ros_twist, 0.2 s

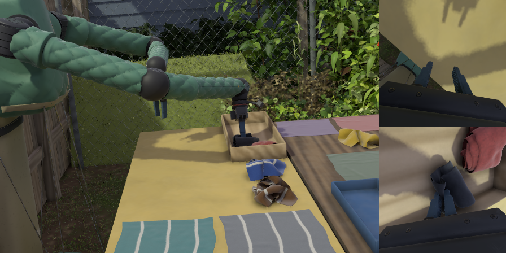R 907 2 39, 2 -36 -93, 5 -93 36, 9. L 562 62 144, 0 0 -100, 63 -77 0, 45. Base. Camera 820 -2072 679, -6 96 -27, 100 4 -8

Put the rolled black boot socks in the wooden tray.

right_twist: {linear: {x: 0.000, y: -0.002, z: 0.001}, angular: {x: 0.00, y: 0.00, z: 0.00}}
right_gripper: {position: 0.000}
left_twist: {linear: {x: 0.000, y: 0.000, z: 0.000}, angular: {x: 0.00, y: 0.00, z: 0.00}}
left_gripper: {position: 0.045}
cmd_vel: {linear: {x: 0.000, y: 0.000}, angular: {z: 0.00}}
